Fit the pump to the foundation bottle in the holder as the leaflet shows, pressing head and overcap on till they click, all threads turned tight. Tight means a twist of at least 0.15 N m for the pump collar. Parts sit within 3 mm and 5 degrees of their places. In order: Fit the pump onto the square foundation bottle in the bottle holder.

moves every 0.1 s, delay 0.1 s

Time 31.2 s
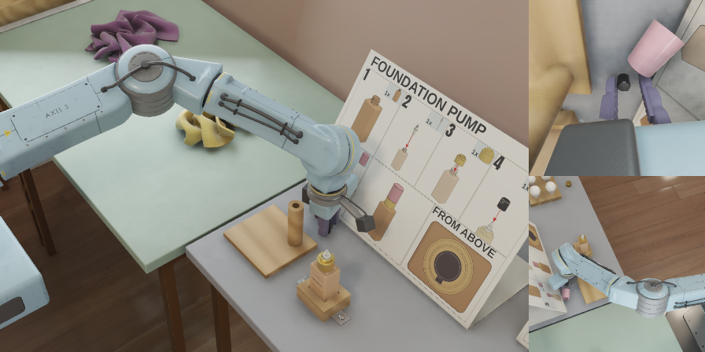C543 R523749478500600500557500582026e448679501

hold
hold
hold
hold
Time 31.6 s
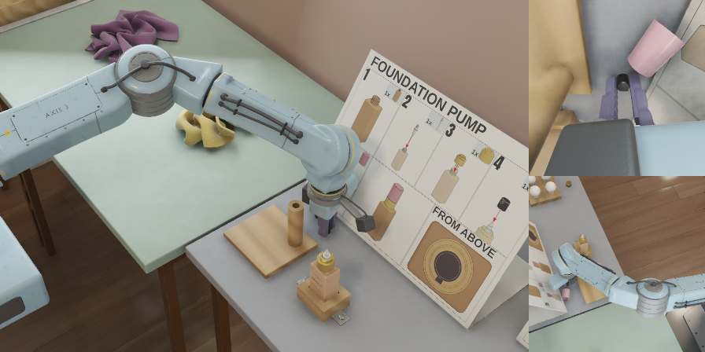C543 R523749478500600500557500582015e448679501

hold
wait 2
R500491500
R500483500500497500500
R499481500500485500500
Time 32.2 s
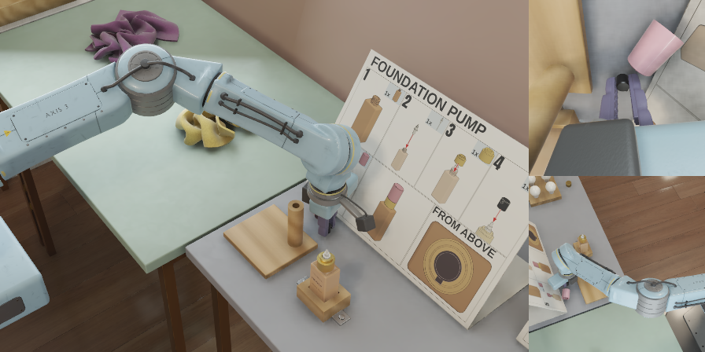C543 R523748478500600501557500582014e447678501

R500482500500472500500e498484496
R500481500500465500500
R500481500500463500500
R500482499500463499500
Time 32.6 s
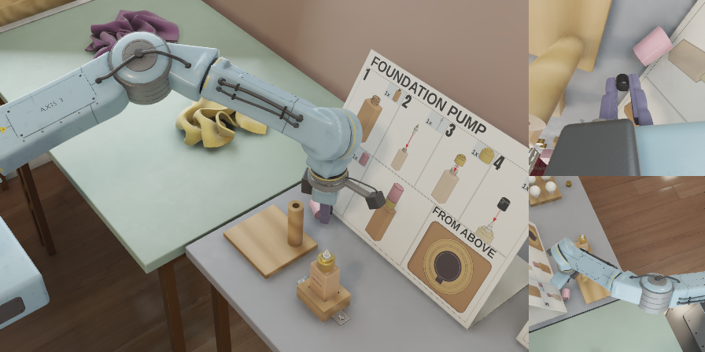C543 R523740479500600500523500597014e447670500

R500482498500462499500
R499483497500462500500
R500484495500463500500
R500485494500463500500
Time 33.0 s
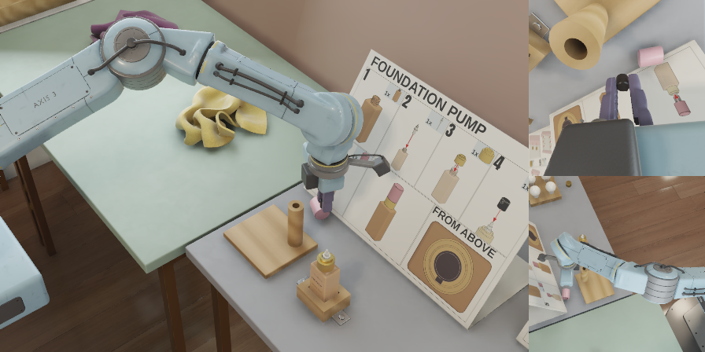C543 R523732478500600501466500594014e446661495

R499486493499462500500
R499488491500463499500
R499489490500463500500
R499489487500463500500
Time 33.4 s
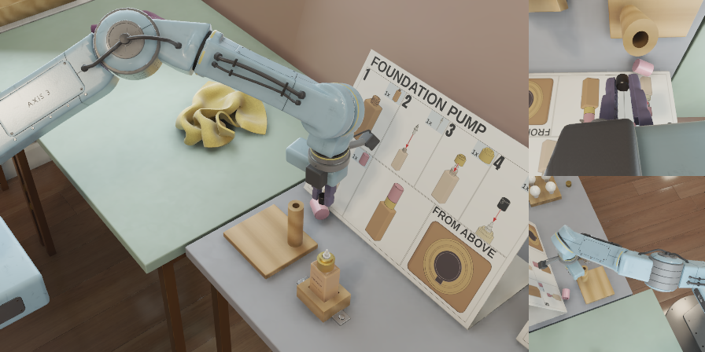C543 R523726475500600501420500560014e445653489

R499490487500463500500
R498491485500463499500
R499493484499462499500
R499493483499463500500
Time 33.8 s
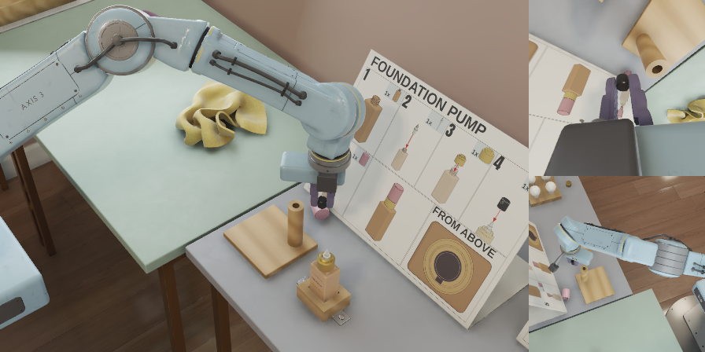C543 R522721468500600501400500507014e445646481

R498494483500463500500
R498493482500463500500
R498493482499463500500e499491484
R499493483500462499500e499491484
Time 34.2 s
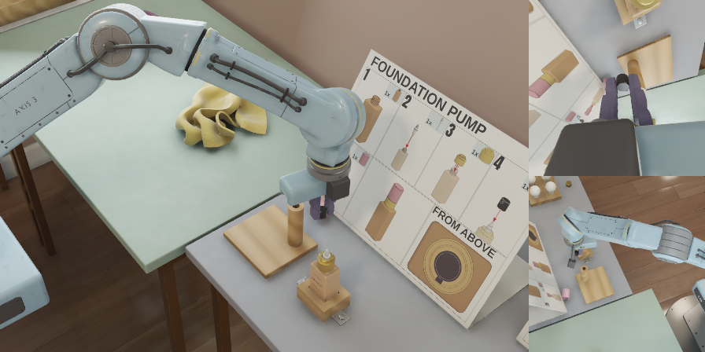C543 R521719461500600501413500451014e445641472

R498494483500462499500e498491481
R498493482500463500500
R498493482499463500500
R499493481499463499500
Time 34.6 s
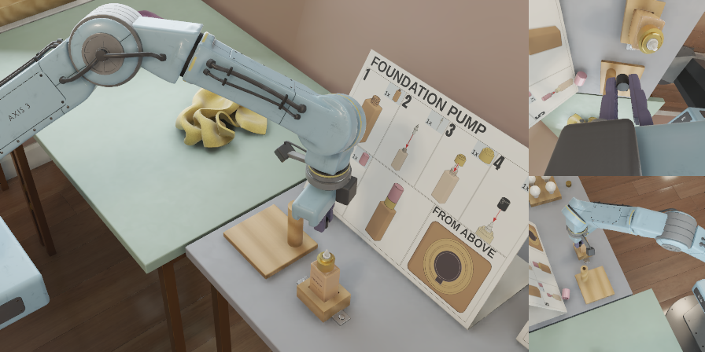C543 R521716453500600501454500411014e444637464

R498494481500463499500
R498497483500464500500
R499499487500468500500
R499502491500477500500
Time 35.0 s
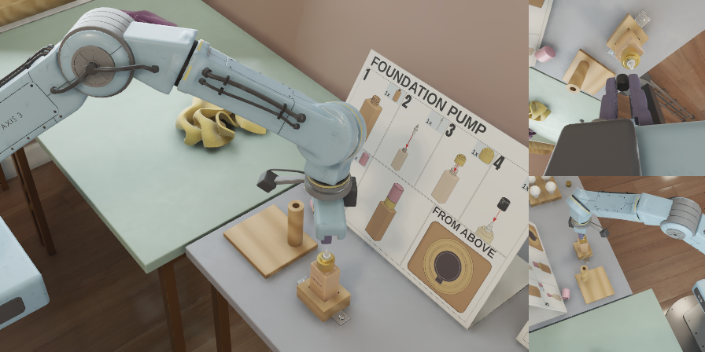C543 R520713445500600500502500400014e444634455

R499504494500487499500
R500504498500494499500
hold
R500500500
